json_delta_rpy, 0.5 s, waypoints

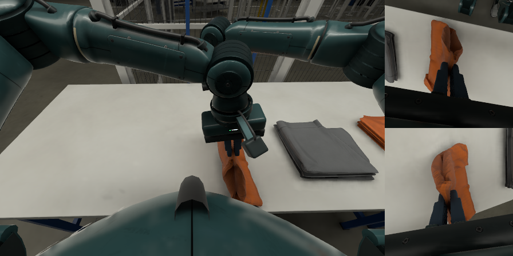R 513 -103 1038, 0 -22 -98, -2 -98 22, 7. L 308 -98 1054, 0 -22 -98, 2 98 -22, 6. Base. Head 0 48. Camera 108 0 1358, 67 0 -74, 0 -100 0

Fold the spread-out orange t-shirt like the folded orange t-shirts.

{"right": {"position": {"x": -2.1, "y": 44.3, "z": -46.0}, "rotation": {"roll": 3.8, "pitch": 0.0, "yaw": 0.2}, "grip": 0.06}, "left": {"position": {"x": -2.4, "y": 43.7, "z": -46.0}, "rotation": {"roll": 3.6, "pitch": -0.2, "yaw": 0.2}, "grip": 0.04}, "base": {"forward": 0.0, "left": -0.1, "turn_left": 0.0}}
